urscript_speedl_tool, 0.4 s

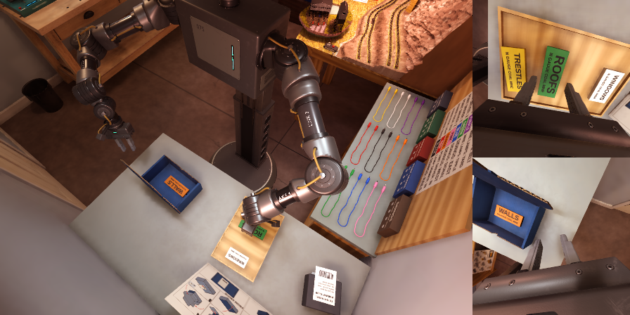R -502 907 555, 10 95 -29, -99 11 3, 36. L 41 1027 239, 0 100 1, -49 0 -87, 56. Base. Camera 1088, -2 88 48, 100 3 0

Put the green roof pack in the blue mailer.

speedl(in_tool([0.000, 0.000, 0.000, 0.00, 0.00, 0.00]), a=5) # right
rq_move(171) # right
speedl(in_tool([0.001, 0.002, 0.073, 0.00, 0.00, 0.00]), a=5) # left
rq_move(125) # left
set_base([0.000, 0.000, 0.000])
